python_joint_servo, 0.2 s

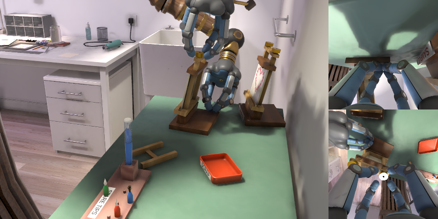R joints 0 70 -93 79 81 -83 -153, 567 210 1069, -17 5 -98, -61 -79 7, 42, tips 0 -31 179, 31 0 179, 0 30 179, -30 0 178. L joints 46 46 -79 37 97 -86 -171, 625 308 853, -24 -71 -67, 82 22 -52, 4, tips 0 8 175, 10 -4 176, -1 -16 179, -15 -1 178. Torso joints 587. Camera 555 -733 1283, -8 92 -39, 100 9 1
right.servo_j([0.004, 1.221, -1.618, 1.371, 1.409, -1.442, -2.678])
right.gripper.move(0.042)
right.move_thumb(0.000, -0.031, 0.179)
right.move_index(0.031, 0.000, 0.179)
right.move_middle(0.000, 0.030, 0.179)
right.move_ring(-0.030, 0.000, 0.178)
left.servo_j([0.803, 0.808, -1.385, 0.647, 1.699, -1.502, -2.978])
left.gripper.move(0.004)
left.move_thumb(0.000, 0.008, 0.175)
left.move_index(0.010, -0.004, 0.176)
left.move_middle(-0.001, -0.016, 0.179)
left.move_ring(-0.015, -0.001, 0.178)
torso.move(0.587)

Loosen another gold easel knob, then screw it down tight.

right.servo_j([0.002, 1.221, -1.616, 1.361, 1.411, -1.443, -2.690])
right.gripper.move(0.043)
right.move_middle(0.000, 0.031, 0.179)
left.servo_j([0.795, 0.805, -1.385, 0.632, 1.698, -1.499, -2.985])
left.gripper.move(0.009)
left.move_thumb(0.000, 0.014, 0.179)
left.move_index(0.015, 0.000, 0.178)
left.move_middle(0.000, -0.014, 0.178)
left.move_ring(-0.015, 0.000, 0.178)
